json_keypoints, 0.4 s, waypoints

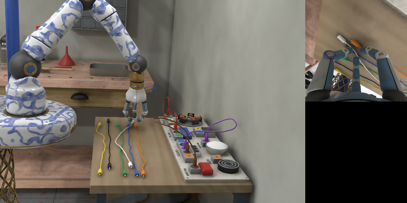R 425 262 50, -5 21 -98, 23 -95 -22, 22, tips 0 -19 147, 16 10 147, -17 10 147. Base. Camera 665 -1264 562, -10 96 -27, 99 13 6
{"arm": {"points": [430.8, 236.4, 167.3, 420.5, 281.9, 54.8, 430.0, 242.0, 45.6], "thumb": [0.0, -18.8, 146.9], "index": [16.3, 9.9, 146.9], "middle": [-16.6, 9.7, 146.6]}, "base": [0.0, 0.0, 0.000]}

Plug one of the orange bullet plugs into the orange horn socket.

{"arm": {"points": [429.6, 238.3, 158.2, 420.1, 283.8, 45.6, 428.8, 243.7, 36.5], "thumb": [0.0, -18.7, 146.9], "index": [16.2, 9.9, 146.9], "middle": [-16.0, 9.6, 146.7]}}
